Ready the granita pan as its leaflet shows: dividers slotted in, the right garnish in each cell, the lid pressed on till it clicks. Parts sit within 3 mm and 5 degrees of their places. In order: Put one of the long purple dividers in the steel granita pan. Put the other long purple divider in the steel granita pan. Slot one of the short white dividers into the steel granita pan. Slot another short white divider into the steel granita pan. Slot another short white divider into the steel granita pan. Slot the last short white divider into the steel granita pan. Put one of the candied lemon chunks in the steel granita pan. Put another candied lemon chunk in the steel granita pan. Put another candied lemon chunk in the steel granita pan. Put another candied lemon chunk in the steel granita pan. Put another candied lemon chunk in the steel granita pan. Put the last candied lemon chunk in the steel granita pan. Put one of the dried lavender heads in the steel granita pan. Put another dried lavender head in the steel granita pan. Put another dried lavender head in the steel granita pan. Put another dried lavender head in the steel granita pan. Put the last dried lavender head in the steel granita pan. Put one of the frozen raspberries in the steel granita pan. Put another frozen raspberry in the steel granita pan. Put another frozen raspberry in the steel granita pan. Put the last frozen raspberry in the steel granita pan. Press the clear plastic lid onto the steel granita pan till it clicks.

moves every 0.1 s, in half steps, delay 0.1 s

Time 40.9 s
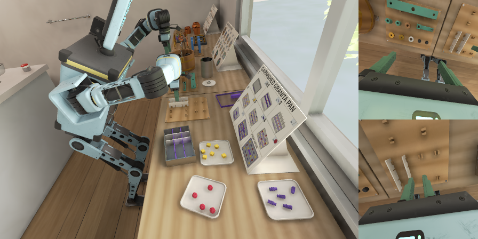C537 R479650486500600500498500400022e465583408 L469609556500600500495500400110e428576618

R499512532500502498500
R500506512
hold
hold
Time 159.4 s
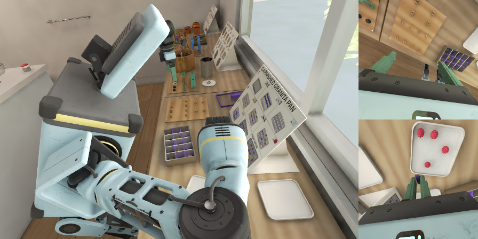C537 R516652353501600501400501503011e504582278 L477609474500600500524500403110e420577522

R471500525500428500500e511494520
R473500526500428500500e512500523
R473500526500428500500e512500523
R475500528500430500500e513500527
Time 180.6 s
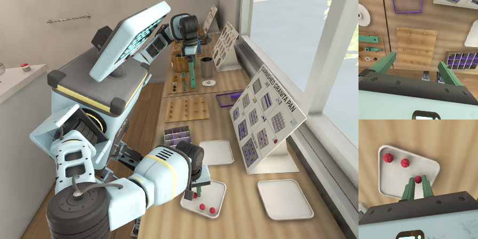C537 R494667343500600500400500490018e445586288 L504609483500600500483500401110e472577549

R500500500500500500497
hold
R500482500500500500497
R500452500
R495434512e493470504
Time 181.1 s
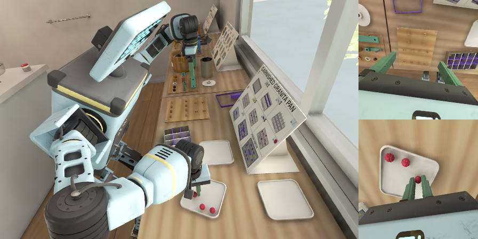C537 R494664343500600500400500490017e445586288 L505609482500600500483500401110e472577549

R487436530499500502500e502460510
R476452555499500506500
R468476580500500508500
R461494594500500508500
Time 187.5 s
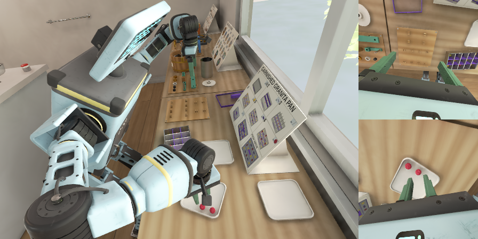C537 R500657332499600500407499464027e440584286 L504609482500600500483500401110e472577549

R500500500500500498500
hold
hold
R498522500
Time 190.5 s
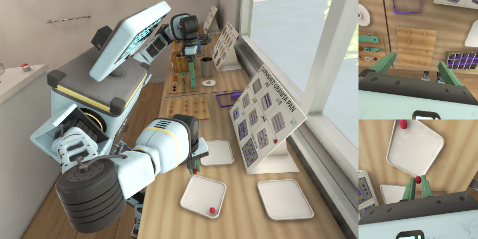C537 R495652361507600500404507474017e454577296 L504609483500600500483500401110e472577549

R486500602502510493500e561482572
R486500602502510493500e558482579
R486498602502510493500e555486583
R485498600502510493500e550488589
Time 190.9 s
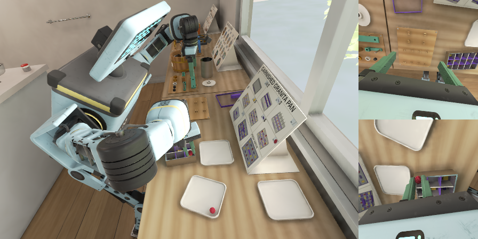C537 R493652384512599501402512482017e467573312 L504609483500600500483500401110e472577549

R487500598502508493500e543488593
R487508583503508495500
R491516558503506497500
R497516530
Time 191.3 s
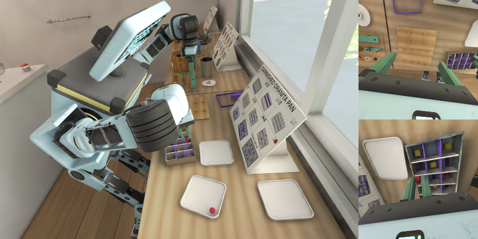C537 R490652405517598501402517489017e477571332 L504609483500600500483500401110e472577549

R498508511
hold
hold
hold
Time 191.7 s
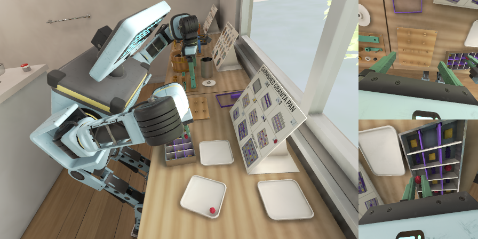C537 R489654409518598502402518490017e479572336 L504609482500600500483500401110e472577549

R503518497
R503532497
R502528500
R500516500
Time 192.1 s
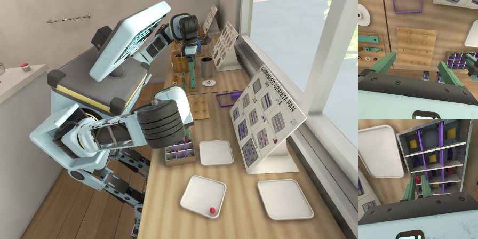C537 R490659409518598502402518490017e480575336 L504609482500600500483500401110e472577549

R496508499
R496504499499502504500
R498506499498502517500
R500510500498500525500
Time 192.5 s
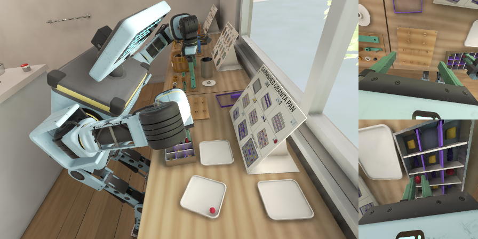C537 R489660408515599501402515490017e481576336 L504609483500600500483500401110e472577549

R500516500497500521500
R500520500499500513500
R502516500499500506500
R502510500e501500506
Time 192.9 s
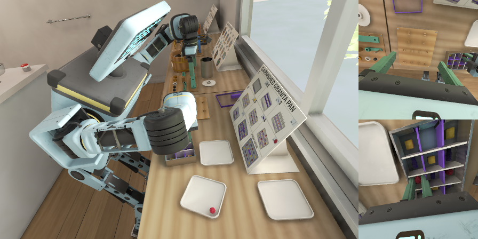C537 R489664408501600500400501490017e482581336 L504609483500600500483500401110e472577549

hold
hold
R500500500
hold
R500500500500500500503
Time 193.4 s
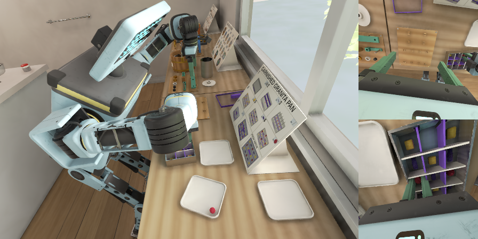C537 R490665408501600500400501490017e482581337 L504609482500600500483500401110e472577549

hold
hold
hold
R500500502500500500497
hold
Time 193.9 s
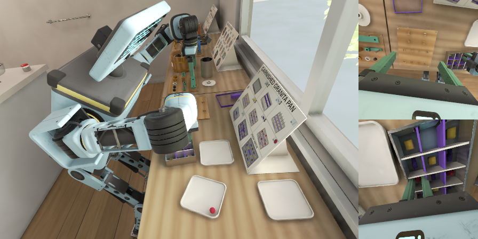C537 R489665408501600500400501490018e482581337 L504609482500600500483500401110e472577549

hold
hold
hold
hold
R500468498
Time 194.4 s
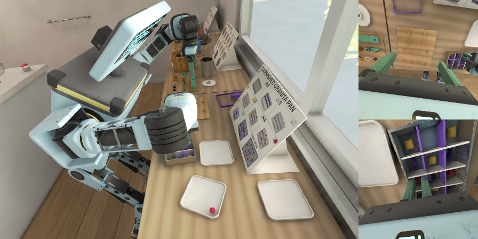C537 R490665409501600500400501490015e482581337 L504609483500600500483500401110e472577549

R501438494
R509444467
R516468437500500500512
R522486412
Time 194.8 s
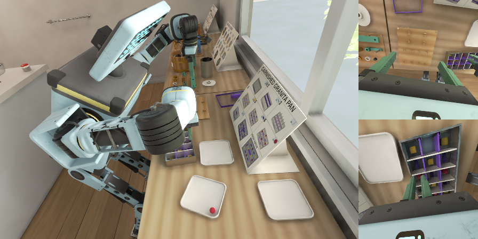C537 R491655404501600500400501490015e480576333 L504609483500600500483500401110e472577549

R524496402e459502415
R525500397e454504419
R525500397e448504420
R524502395e445508425
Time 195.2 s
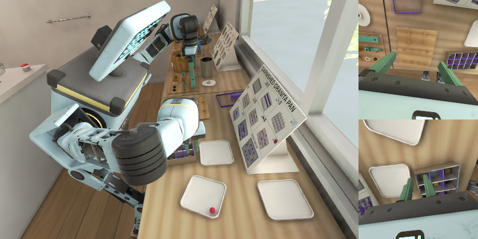C537 R495654382501600500400501490027e471576314 L504609483500600500483500401110e471577549

R525500397
R525500397
R525500397
R525502397
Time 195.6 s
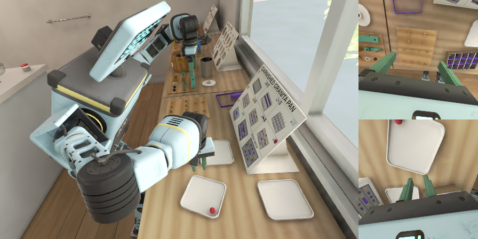C537 R501653359500600500400500490027e458579299 L504609483500600500483500401110e472577549

R525502399e451510460
R525502399e458508469
R525502406e463510474
R518512428
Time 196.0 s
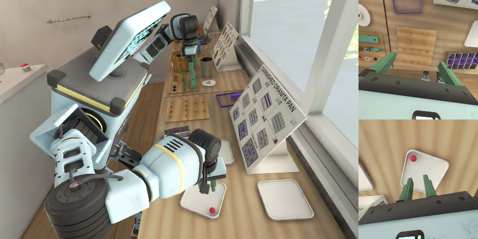C537 R506654336500600500400500490027e447582290 L504609483500600500483500401110e471577549

R512518456
R506516480
R502506493
hold
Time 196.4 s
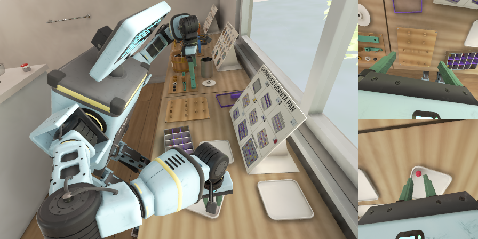C537 R507657328500600500400500490027e443585287 L504609483500600500483500401110e472577549

hold
R499520502
R499542504
R499548504
R500540502
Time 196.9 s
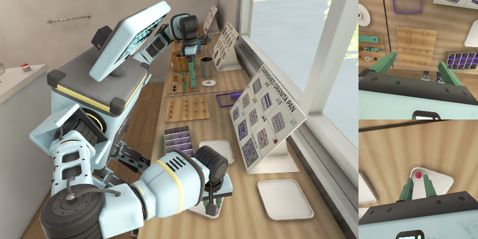C537 R507661328500600500400500490027e444587287 L504609483500600500483500401110e472577549

R500522500
R500506500
hold
hold
R500500500502500500497
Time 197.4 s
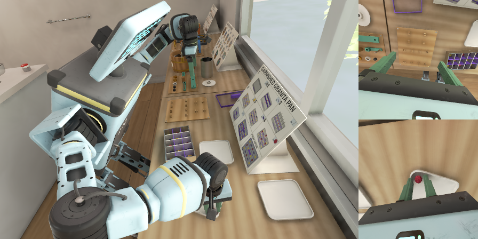C537 R507667328500600500400500490027e445589288 L504609483500600500483500401110e472577549

hold
R500500500500500500497
hold
R500500500500500500497
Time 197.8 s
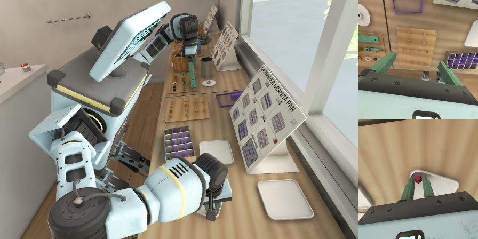C537 R507667328500600500400500490021e445589287 L504609482500600500483500401110e472577549

hold
R500500500500500500497
hold
R500496500
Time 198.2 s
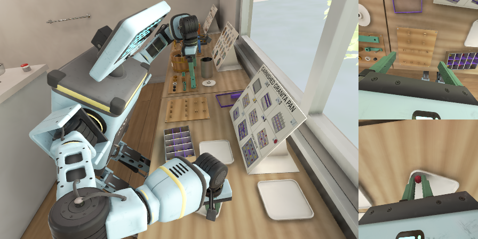C537 R507667328500600500400500490017e445589287 L504609482500600500483500401110e472577549

R500468498500500500497
R499440502e492474500
R490436519499500502500e499466506
R481446542499500504500
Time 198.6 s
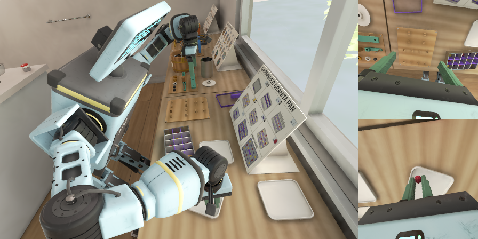C537 R507658329500600500400501490017e444587287 L504609482500600500483500401110e472577549

R468466565499500506500
R460486582500500508500
R458496590500498508500
R457500593498500509500e544478537
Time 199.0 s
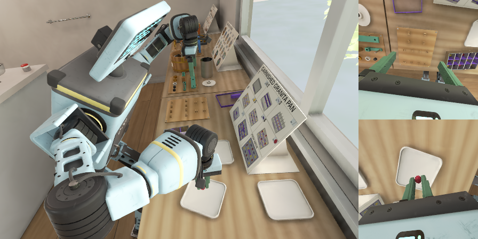C537 R500652344496600500401496490017e447582290 L504609482500600500483500401110e472577549

R457500593498500509500
R457498593500500508500
R456498591502500508500
R456498591500500508500
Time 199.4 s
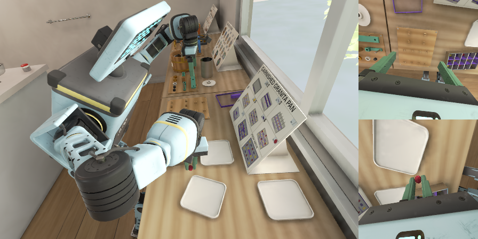C537 R491652365490599499401490490017e458578299 L504609483500600500483500401110e472577549

R458500590500500508500e550486562
R459504586500500508500e546486563
R470510563
R482518537501500504500
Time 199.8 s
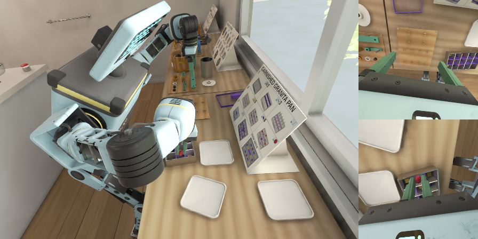C537 R482652384484599498402484490017e469575313 L504609483500600500483500401110e472577549

R492514516
hold
R500500500
hold
R500502500
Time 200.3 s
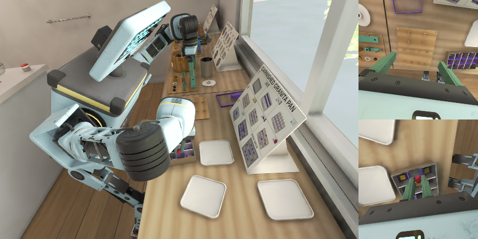C537 R480654387483599499402483490017e472577317 L504609482500600500483500401110e472577549

R502516501
R504528501498500499500
R504526501
R502516501
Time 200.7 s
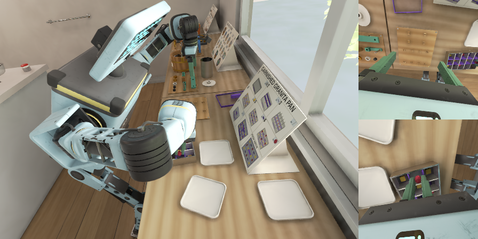C537 R481658388483599497402483490017e473578318 L504609482500600500483500401110e472577549

R502510501501500498500
R504506501501500494500
R504506499502500483500
R501510498504500474500
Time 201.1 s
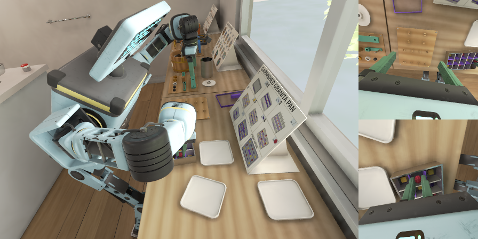C537 R482660388487599498401487490017e474579318 L504609483500600500483500401110e472577549

R500516498503500479497
R500518500501500487500
R500516502e504498507
R500510502e503500503
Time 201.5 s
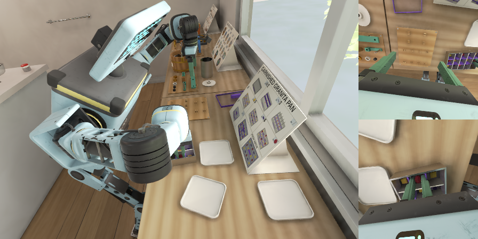C537 R482664388501600499401501490017e473579317 L504609482500600500483500401110e472577549

R500504500e500500502
Re500500498
hold
hold
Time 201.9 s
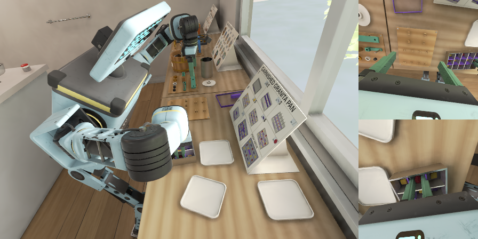C537 R482664388501600499401501490017e473579318 L504609483500600500483500401110e472577549

hold
R500500500500500500503
hold
hold
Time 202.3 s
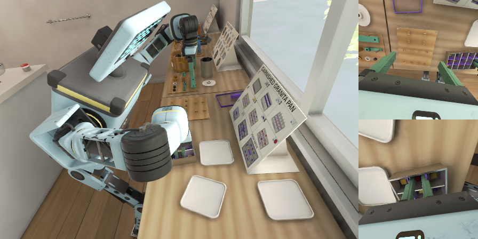C537 R482665388501600499401501490019e473579318 L504609482500600500483500401110e472577549

hold
R500500500500500500497
hold
hold
hold
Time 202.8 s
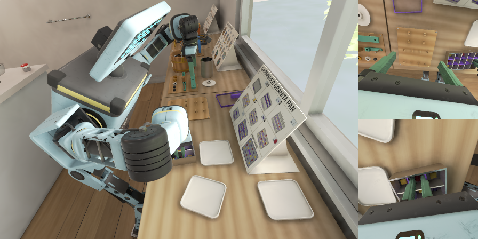C537 R481664388501600499401501490016e473579318 L504609483500600500483500401110e472577549

hold
hold
R500468500500500500497 L518506506500498500500
R500434500 L540514511500496500460
R501418498 L562524518500492500460
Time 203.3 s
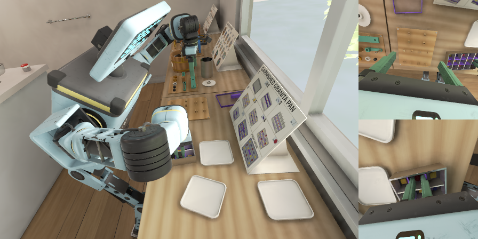C537 R482662388501600499401501490016e472577317 L506610483500600500484500401110e472577549

R502418493e472454486 L580530524500490500460
R507414486e465452482 L589532526500490500460
R510412475 L589532526500490500460
R518418457 L589534526500488500470e526504479
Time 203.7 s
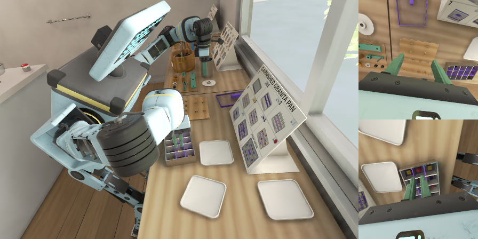C537 R482643386501600500401501490013e466567313 L522616487500600500490500400064e476580547

R527432440e457502449 L590532526501488498500
R533458422e461532440 L589534526501490498500
R540482408e459538442 L584540525500490498500
R543496403e454530447 L579546522500490498500
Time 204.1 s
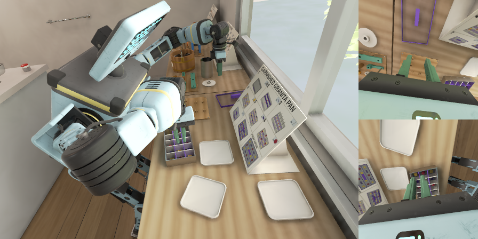C537 R487628373501600500401501490013e456568302 L542623493499600500499500400034e483581541

R537500407 L573552521501492498500
R529500425 L564560519501492498500
R522500447 L555566516500492500500
R512500472 L542574512
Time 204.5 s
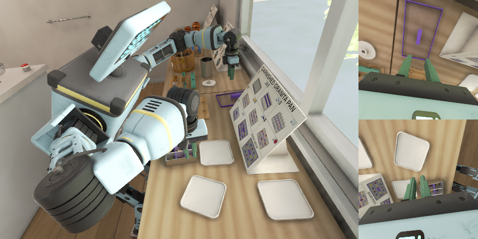C537 R495628354500600500401500490013e447574293 L557635497500600500505500400034e490585534

L531576507500498498500
R500500500 L517564504
L507546502
L502524501
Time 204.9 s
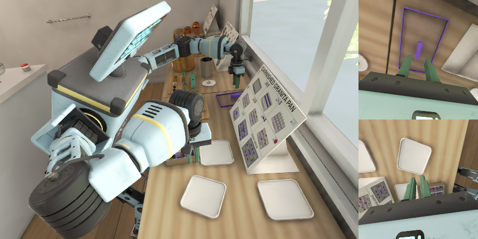C537 R496628350500600500401500490013e446575291 L564650499499600500508500400034e494592530

L500508500
L500500500500498500500
hold
L500502500
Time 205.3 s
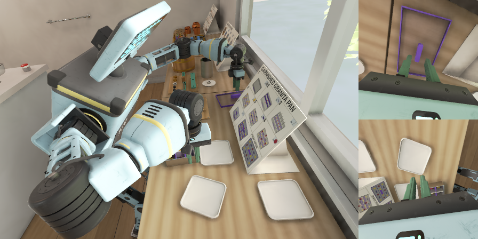C537 R496628350500600500401500490013e446575292 L565653499500600500508500400034e494593530

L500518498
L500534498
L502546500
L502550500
